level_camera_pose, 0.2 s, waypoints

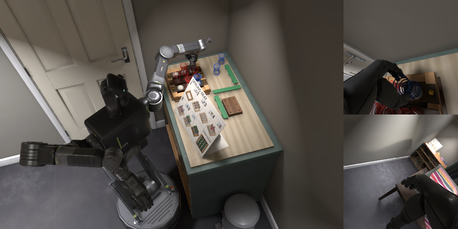R -215 1143 475, 0 100 0, 69 0 -72, 96, tips 15 -12 123, 21 106 124, 4 106 125, -13 107 122, -28 104 102. L 40 1437 1618, 0 100 0, 67 0 -74, 40, tips 15 -19 124, 24 -74 125, 6 -74 125, -10 -43 56, -22 -42 51. Base. Camera 1607, -6 79 61, 100 8 0
R446786369500600500569500428096t500500500i500500500m500500500r500500500l500500500 L510859654500600500567500426040t500500500i500500500m500500500r500500500l500500500 B500500500

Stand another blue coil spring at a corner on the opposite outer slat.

L510862654500600500568500427025t501487498i500507499m500507498
